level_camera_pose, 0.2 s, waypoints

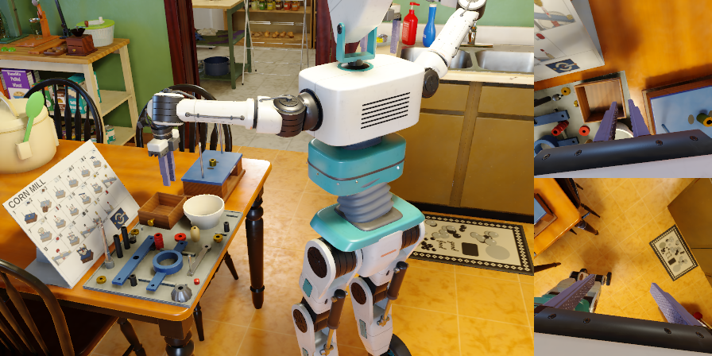R 391 517 1828, 0 100 0, 86 0 51, 128. L -359 852 1522, 1 100 0, 34 0 94, 24. Base. Camera 1732, -1 49 87, 100 3 0
R598629707500600500586500551128 L410713630501600500534500594024 B500500500

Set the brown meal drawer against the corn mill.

L410714630500600500534500594024 B499500500
